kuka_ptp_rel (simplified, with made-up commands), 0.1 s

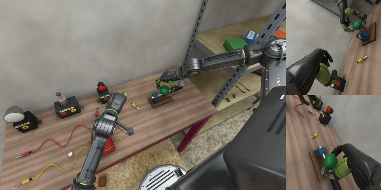R joints 122 49 -135 111 81 -32 35, 497 -184 103, -1 -1 -100, 85 53 -1, 63, tips 15 8 125, 24 86 125, 7 86 125, -10 41 66, -21 40 59. L joints 33 38 -35 119 38 -47 -8, 530 87 128, 61 -17 -77, -43 75 -51, 16, tips 17 -25 107, 17 -69 108, 6 -43 75, -10 -40 66, -21 -39 59. Torso joints 358. Base. Camera 108 217 737, 51 -33 -79, -51 -86 2

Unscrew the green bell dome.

R: PTP_REL {A1 -2.79, A2 0.23, A3 4.18, A4 1.53, A5 -5.48, A6 -6.89, A7 10.08}
R: GRIP(62.9)
